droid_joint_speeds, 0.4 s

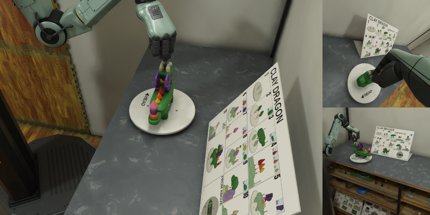R joints 20 15 115 -34 -108 46, 517 -263 194, 0 1 -100, 12 -99 -1, 0, tips 20 48 148, 23 64 149, 8 52 89, -13 48 79. Torso joints 704. Base. Camera 251 -992 715, 24 68 -69, 94 -34 -1

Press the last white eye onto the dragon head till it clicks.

[0.00, -0.03, -0.05, 0.01, 0.06, 0.04, 1.00, 0.001, 0.003, -0.003, 0.001, -0.002, 0.000, 0.000, 0.000, 0.000, 0.000, 0.000, 0.002, 0.000, 0.000, 0.000, 0.000]
